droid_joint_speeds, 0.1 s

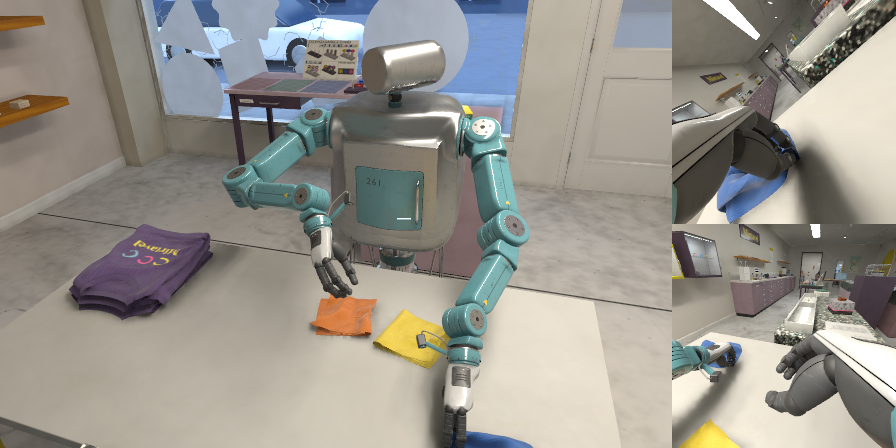R joints 78 28 -72 102 39 -56 94, 583 20 1002, 10 64 -76, 100 -7 7, 30, tips 15 25 124, 21 69 125, 4 70 125. L joints 65 20 -56 43 15 -33 49, 756 274 816, 33 5 -94, -94 -13 -33, 0, tips 17 -45 122, 24 -57 125, 4 -54 123. Torso joints 278. Base. Camera 1390 293 1618, -82 -30 -48, -33 94 -4

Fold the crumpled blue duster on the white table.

[0.00, 0.00, 0.00, 0.00, 0.00, 0.00, 0.00, 0.69, 0.000, 0.000, 0.000, 0.000, 0.000, 0.000, 0.000, 0.000, 0.000, -0.01, 0.07, 0.01, 0.18, 0.02, -0.12, 0.00, 1.00, 0.000, 0.000, 0.000, 0.000, 0.000, 0.000, 0.000, 0.000, 0.000, 0.000, 0.000, 0.000, 0.00]
